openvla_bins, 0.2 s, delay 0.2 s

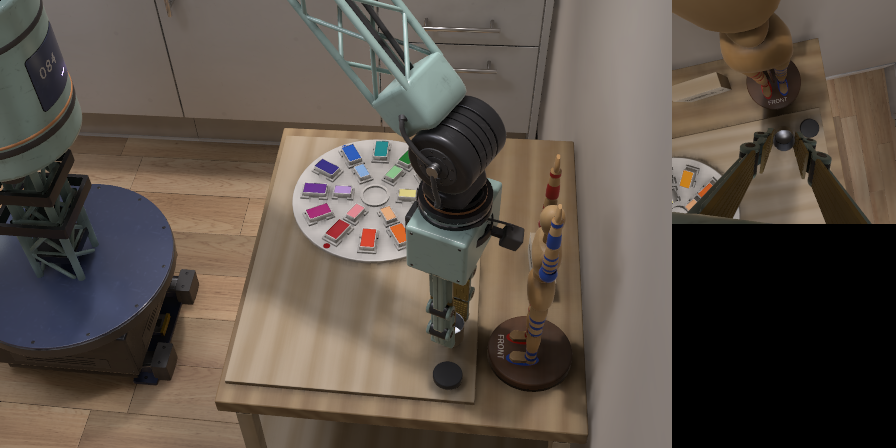R 162 134 1275, 7 66 75, -47 68 -56, 39. Camera 1129, -6 -66 -75

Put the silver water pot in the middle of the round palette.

115 94 151 128 122 122 48
